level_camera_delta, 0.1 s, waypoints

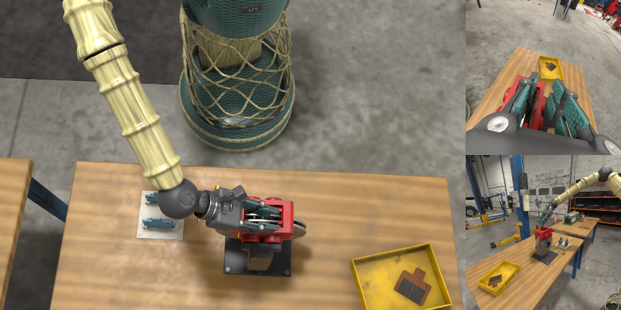R 71 1072 256, 82 57 -6, -6 -2 -100, 28. Base. Camera 1435, -1 93 36, 100 1 0

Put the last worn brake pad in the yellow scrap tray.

R495527501501499500500 B500500500
